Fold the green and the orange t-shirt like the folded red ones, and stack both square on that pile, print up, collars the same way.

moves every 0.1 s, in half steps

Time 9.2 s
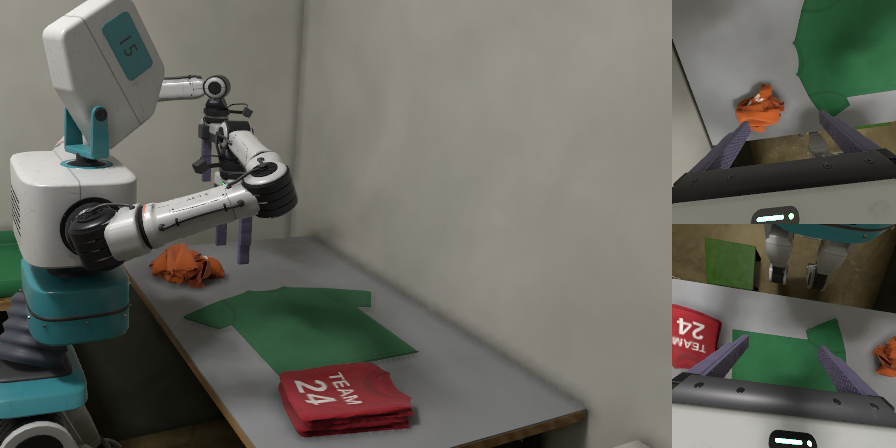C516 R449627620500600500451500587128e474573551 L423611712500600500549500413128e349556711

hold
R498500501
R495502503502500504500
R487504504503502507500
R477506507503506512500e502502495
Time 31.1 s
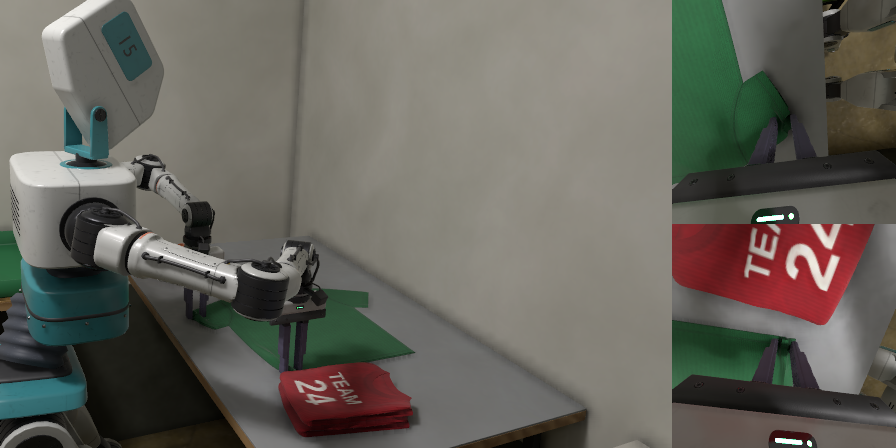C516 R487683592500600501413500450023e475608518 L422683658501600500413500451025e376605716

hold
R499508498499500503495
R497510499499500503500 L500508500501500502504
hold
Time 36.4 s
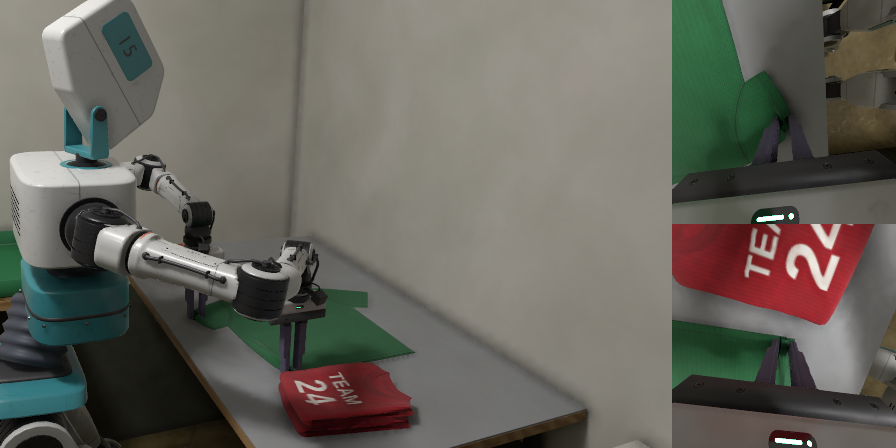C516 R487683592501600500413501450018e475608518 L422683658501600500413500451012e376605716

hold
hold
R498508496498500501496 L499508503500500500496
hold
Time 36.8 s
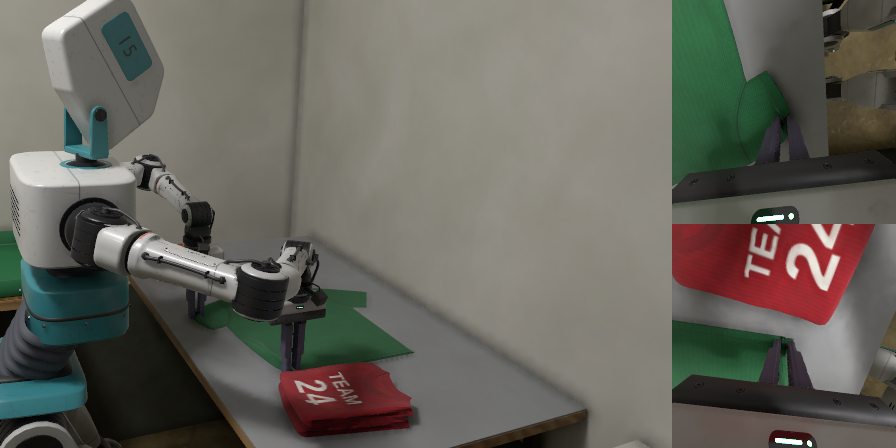C516 R487683592500600501413501450012e475608518 L422683658501600500413501451013e376605716

L498506501501500502496
R499508498499500503504
R499508498499500503497
L501508502500500500497
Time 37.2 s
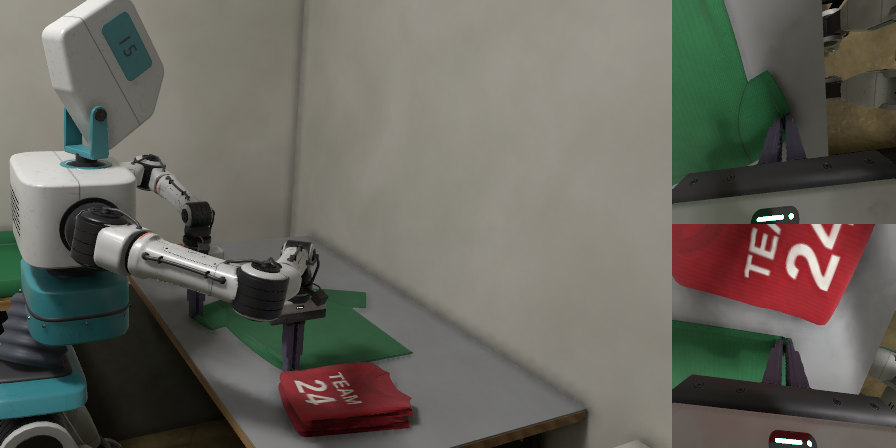C516 R487683592500600501413500450007e475608518 L422683658501600500413501451007e376605716

hold
R499508498500500500509
L501506502501498502509
hold
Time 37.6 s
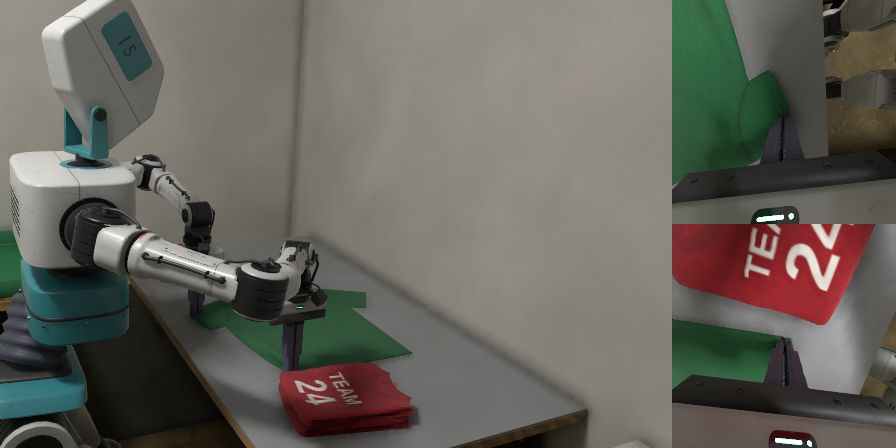C516 R487683592501600501413501450004e475608518 L422683658501600500413501451004e376605716

R500502500 L500500500500502500500
hold
R501502502500500500500
R500502500
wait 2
R500502500500500500495 L500502500500500500495
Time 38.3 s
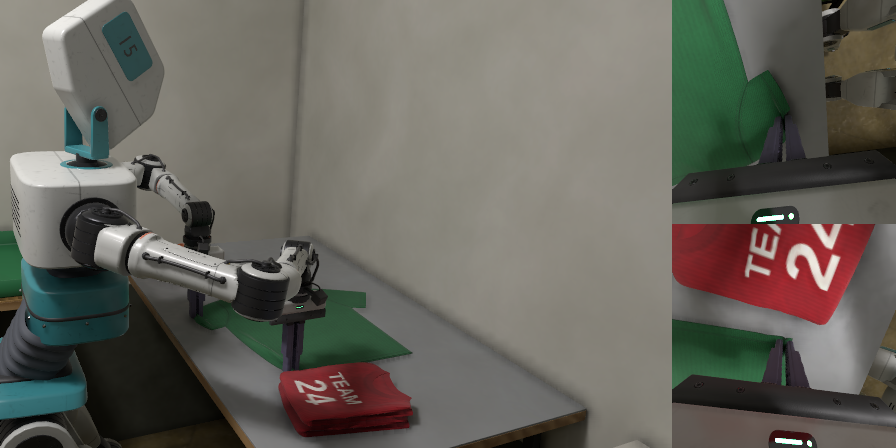C516 R487683592500600501413501450007e475608518 L422683658501600500413501451007e376605716

hold
hold
hold
hold
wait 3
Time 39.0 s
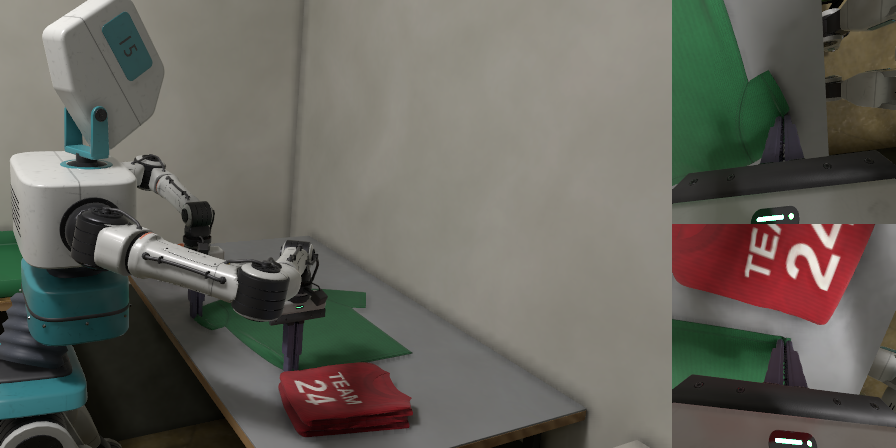C516 R487683592501600501413501450003e475608518 L422683658501600500413501451004e376605716

R496492495 L495492498499500503500
R489484492 L488482493496500506500
R484482490498502501500 L484480490497500508500
R481488489 L481484489495500509500
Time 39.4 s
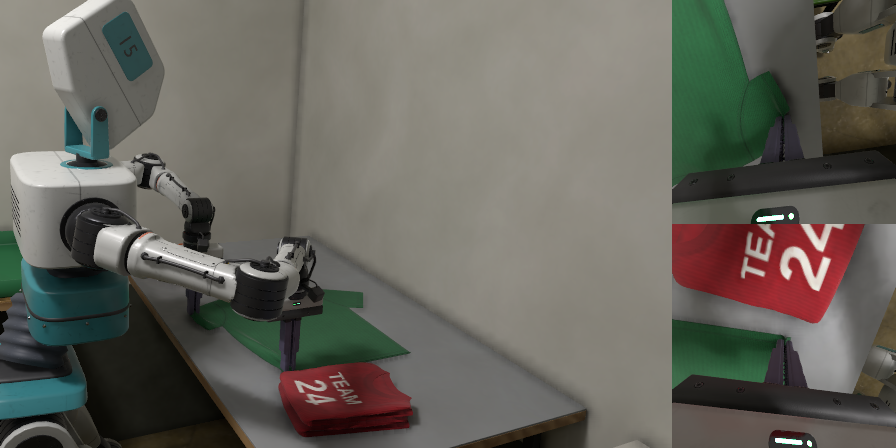C516 R485681591500600500413501451003e475607517 L420680656497600498413497451004e376604716

R481492487 L481490487494500512500
R478496486 L478494486493500512500
R476498487 L475498485493500512500
R475500485499500503500 L473498486493500514500
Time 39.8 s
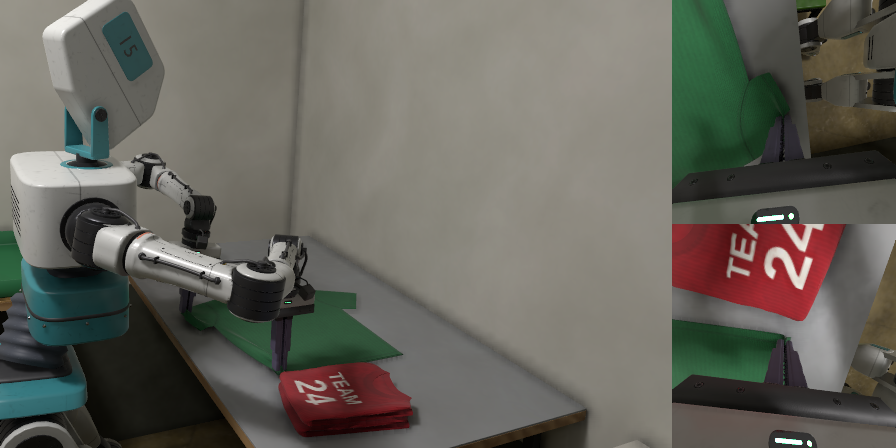C516 R480679588500600500413500451003e474607513 L415679653489599493414487451004e376604716

R473500484 L471498485492500515500
R472500482 L471500485492500515500
R470500483 L470500483493500514500
R470500483 L472498482493500512500
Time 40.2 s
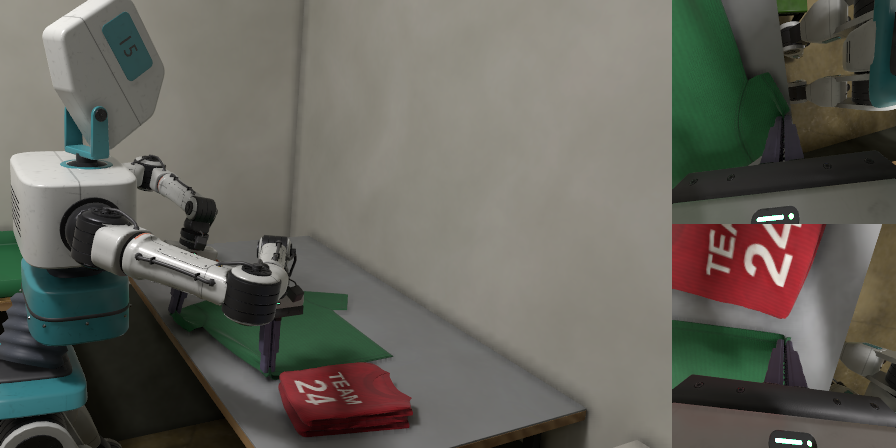C516 R474679585500600500413500451003e472607510 L409679650478597488416475452004e376606716

R469500482 L470498483491500513500
R469500482 L470498483492500515500
R470500483 L470498483493500514500
R470500483 L472498482494500512500
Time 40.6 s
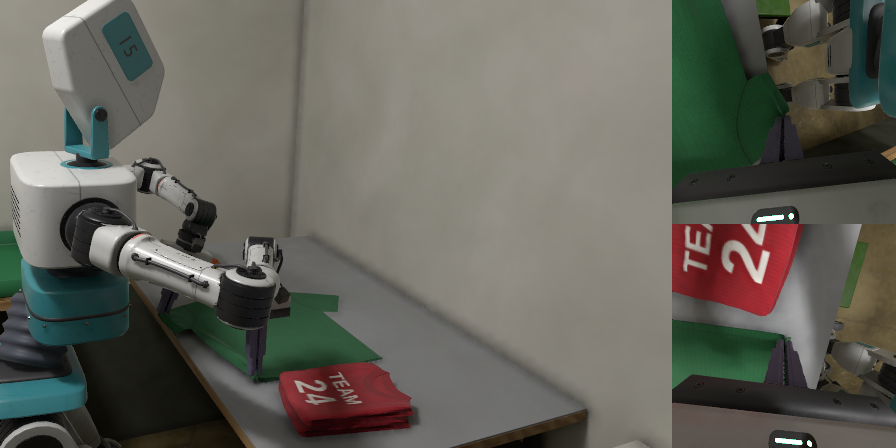C516 R468679581500600500413500451003e470607506 L403678646469593482419464454004e376608716

R473500484 L473498484494500510500e498500501
R475500485 L476498487494500510500
R485500492 L486500493
hold
